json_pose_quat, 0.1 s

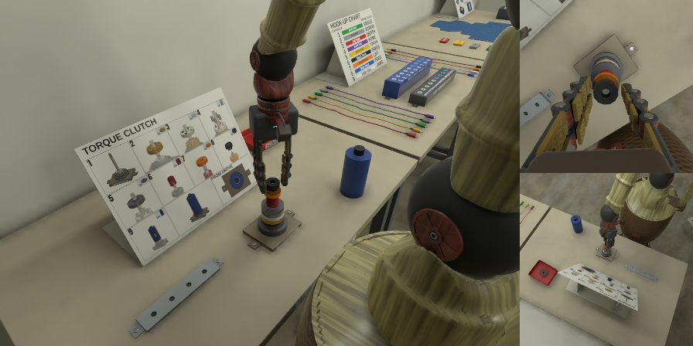R 414 -136 165, 0 0 -100, -57 -82 0, 42. Base. Camera 31 339 638, 53 -60 -60, -76 -65 -2
{"arm": {"position": [0.414, -0.136, 0.165], "rotation": [0.000, -0.955, 0.297, 0.001], "gripper": 0.042}, "base": [0.000, 0.000, 0.000]}

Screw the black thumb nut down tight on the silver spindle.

{"arm": {"position": [0.415, -0.136, 0.165], "rotation": [0.000, -0.998, 0.061, 0.001]}}
